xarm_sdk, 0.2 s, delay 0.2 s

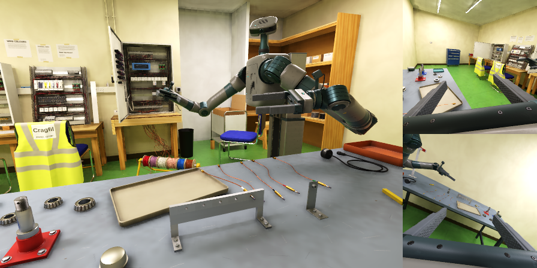R 635 -72 264, -12 99 -10, 94 15 32, 128. L 297 546 266, 96 -28 -7, -25 -94 25, 128. Camera 582 1255 327, -11 -97 -23, -99 11 -2
right.set_servo_cartesian([635.3, -72.3, 264.4, 107.6, -70.3, 170.2])
right.set_gripper_position(850)
left.set_servo_cartesian([297.4, 546.4, 266.3, 105.9, -75.0, 58.5])
left.set_gripper_position(850)

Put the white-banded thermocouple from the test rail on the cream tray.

right.set_servo_cartesian([635.6, -71.4, 308.1, 107.6, -70.3, 170.2])
left.set_servo_cartesian([297.3, 547.0, 309.7, 105.9, -75.1, 58.5])
